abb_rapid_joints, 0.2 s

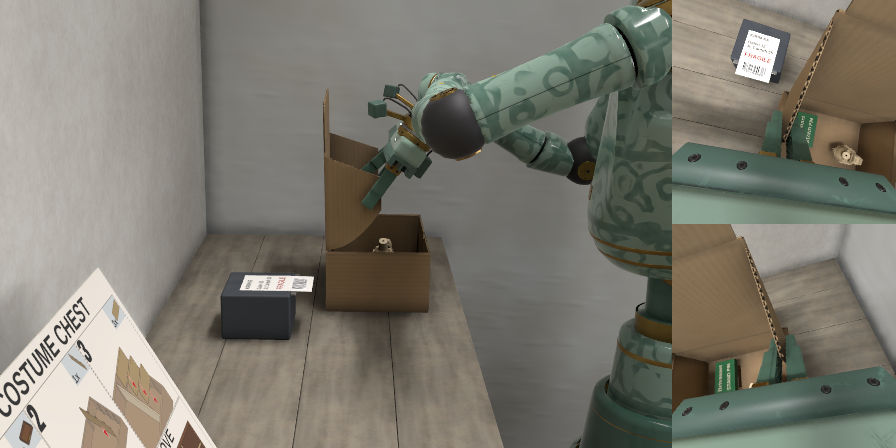R joints 23 11 -15 106 37 -86 31, 571 -174 975, 72 17 -67, 24 -97 1, 7. L joints 69 21 -84 105 72 -119 -43, 501 77 978, 55 16 -82, 30 -96 1, 8. Torso joints 398. Base. Camera 117 1568 1345, 27 -93 -26, -96 -29 0
T_ROB_R: MoveAbsJ [22.6,10.7,-15.1,105.8,36.7,-86.1,30.7], vmax, fine, tool0;
T_ROB_R: g_MoveTo 7.3;
T_ROB_L: MoveAbsJ [68.7,20.8,-84.5,104.6,71.8,-119.3,-42.8], vmax, fine, tool0;
T_ROB_L: g_MoveTo 7.6;
Set_torso [398.3];
Set_base [0.0,0.0,0.0];

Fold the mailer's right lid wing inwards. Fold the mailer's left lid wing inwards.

T_ROB_R: MoveAbsJ [21.0,6.8,-16.7,107.0,27.5,-85.6,35.8], vmax, fine, tool0;
T_ROB_R: g_MoveTo 4.1;
T_ROB_L: MoveAbsJ [69.1,16.1,-84.7,100.1,74.6,-124.4,-35.7], vmax, fine, tool0;
T_ROB_L: g_MoveTo 4.2;
Set_base [-0.1,-0.1,0.0];
